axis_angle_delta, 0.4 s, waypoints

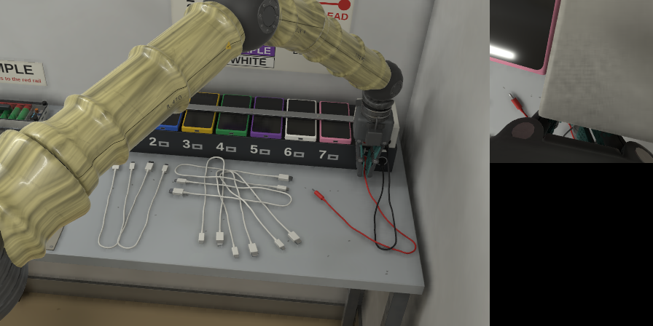R 914 -539 47, -1 0 -100, 29 -96 0, 9. Base. Camera -232 -666 974, 72 27 -64, 37 -93 3

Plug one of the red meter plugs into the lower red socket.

position: -0.3 -0.2 0.0; rotation: 0.09 -0.99 0.09 0.9; gripper: 0.0
base: 0.0 0.0 0.0
